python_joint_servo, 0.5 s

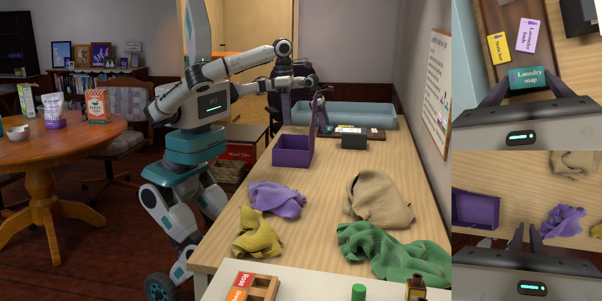R joints 123 11 -102 53 -63 101 22, 557 -98 231, 8 3 -100, 33 -94 0, 16. L joints 123 96 -114 97 -98 80 16, 425 585 25, 33 9 -94, 25 -97 0, 95. Torso joints 210. Base. Camera 1245 -1409 609, -56 76 -31, 81 59 -3
right.servo_j([2.149, 0.200, -1.782, 0.920, -1.097, 1.760, 0.387])
right.gripper.move(0.016)
left.servo_j([2.154, 1.673, -1.994, 1.696, -1.707, 1.401, 0.287])
left.gripper.move(0.095)
torso.move(0.210)
base.move(0.000, 0.000, 0.000)

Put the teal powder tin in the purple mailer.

right.servo_j([2.149, 0.201, -1.782, 0.921, -1.097, 1.760, 0.388])
left.servo_j([2.174, 1.655, -1.931, 1.681, -1.691, 1.483, 0.280])
left.gripper.move(0.092)
